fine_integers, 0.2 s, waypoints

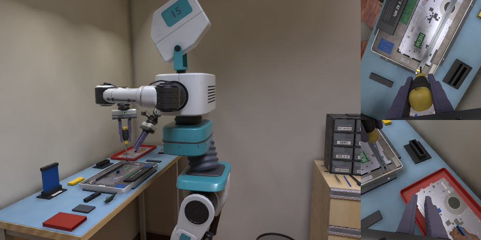R 458 -275 72, 40 47 -78, 76 -65 0, 16. L 436 -121 152, 0 0 -100, 84 55 0, 33. Base. Camera -278 1112 449, 30 -94 -14, -95 -30 -2
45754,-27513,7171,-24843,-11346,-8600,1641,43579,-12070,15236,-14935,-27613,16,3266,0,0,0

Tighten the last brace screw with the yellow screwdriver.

45770,-27534,7146,-24843,-11344,-8598,1641,43579,-12071,15761,-13225,-28473,19,2288,-12,8,2
